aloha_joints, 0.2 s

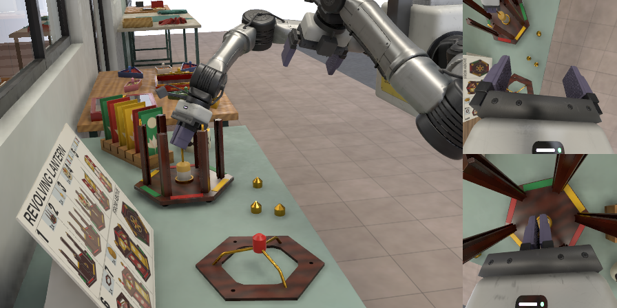R joints 98 13 -112 75 -100 45 44, 683 9 130, 49 26 -83, 47 -88 0, 5. L joints 79 57 -44 128 -74 87 -19, 403 193 351, 23 -54 -81, -97 -4 -25, 94. Torso joints 226. Base. Camera 744 1251 548, -14 -93 -35, -99 17 -3
[1.388, 0.996, -0.761, 2.229, -1.288, 1.522, -0.328, 1.00, 1.711, 0.220, -1.958, 1.312, -1.750, 0.791, 0.764, 0.05, 0.226, 0.000, 0.000, 0.000]

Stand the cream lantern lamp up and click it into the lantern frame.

[1.388, 0.999, -0.759, 2.233, -1.284, 1.522, -0.325, 1.00, 1.697, 0.211, -1.991, 1.308, -1.766, 0.758, 0.788, 0.00, 0.225, 0.000, 0.000, 0.000]
